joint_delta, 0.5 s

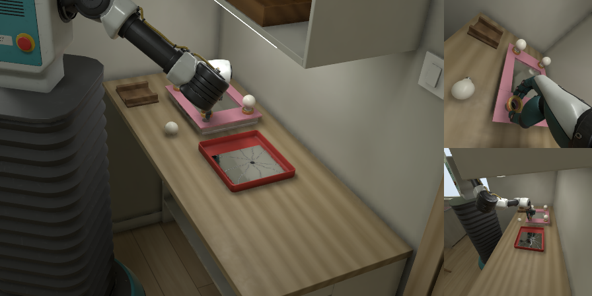R joints -28 58 110 51 -37 0, 347 -415 74, 0 0 -100, 95 30 0, 34, tips 15 22 124, 24 71 125, 6 71 125, -10 43 56, -22 42 51. Torso joints 431. Base. Camera -1297 -668 1033, 83 10 -55, 15 -99 6

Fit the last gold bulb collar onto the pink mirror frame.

R518463480500485462486t501516496i499491498m500491498r500500500l500500500 B500500500
